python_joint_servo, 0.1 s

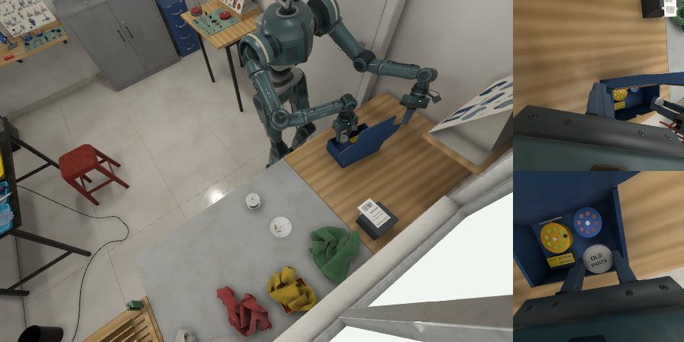R joints 59 18 -70 87 52 -95 76, 494 -55 115, 14 -3 -99, -25 -97 0, 47. L joints 57 5 -2 50 33 -93 -24, 656 170 179, 21 -46 -86, -50 -81 31, 0. Torso joints 470. Base. Camera 877 -792 1116, -45 25 -86, 63 77 -11
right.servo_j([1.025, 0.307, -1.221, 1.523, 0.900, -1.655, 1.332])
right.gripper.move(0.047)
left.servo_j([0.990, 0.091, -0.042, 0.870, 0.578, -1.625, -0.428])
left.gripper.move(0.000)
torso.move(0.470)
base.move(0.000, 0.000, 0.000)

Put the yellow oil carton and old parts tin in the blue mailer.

right.servo_j([0.996, 0.305, -1.235, 1.500, 0.874, -1.617, 1.324])
right.gripper.move(0.039)
left.servo_j([0.991, 0.091, -0.042, 0.868, 0.578, -1.624, -0.428])
